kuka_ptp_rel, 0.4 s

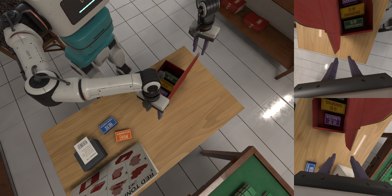R joints 96 23 -101 71 -93 81 -40, 604 -165 952, 17 -9 -98, 98 -2 17, 61. L joints 103 35 -114 72 -85 73 -55, 610 281 949, 17 8 -98, -99 2 -17, 40. Torso joints 387. Base. Camera 669 -307 1600, -20 27 -94, 82 58 -1

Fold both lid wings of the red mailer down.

R: PTP_REL {A1 -0.72, A2 -6.03, A3 0.46, A4 -7.49, A5 0.44, A6 0.28, A7 -1.64}
R: GRIP(57.7)
L: PTP_REL {A1 -0.16, A2 -6.55, A3 -1.03, A4 -4.34, A5 1.50, A6 -0.26, A7 1.89}
